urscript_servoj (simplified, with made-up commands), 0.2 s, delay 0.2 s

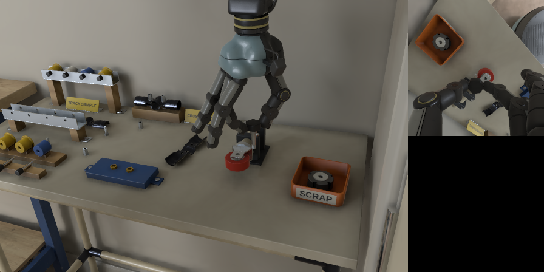R joints 35 40 46 102 -36 53 -138, 723 -22 140, 1 0 -100, -96 26 -1, 25, tips 0 -26 175, 30 95 176, 0 23 178, -30 104 173. Torso joints 515. Camera 272 -558 500, 46 74 -49, 83 -56 -6
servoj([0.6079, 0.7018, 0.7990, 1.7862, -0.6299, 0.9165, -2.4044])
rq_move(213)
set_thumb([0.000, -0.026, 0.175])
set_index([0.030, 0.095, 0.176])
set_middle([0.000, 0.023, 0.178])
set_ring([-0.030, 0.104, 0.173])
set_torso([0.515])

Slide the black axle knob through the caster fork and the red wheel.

servoj([0.6514, 0.7128, 0.9125, 1.8561, -0.7089, 0.9255, -2.7521])
rq_move(237)
set_thumb([0.000, -0.012, 0.171])
set_middle([0.000, 0.002, 0.170])
set_ring([-0.030, 0.108, 0.170])
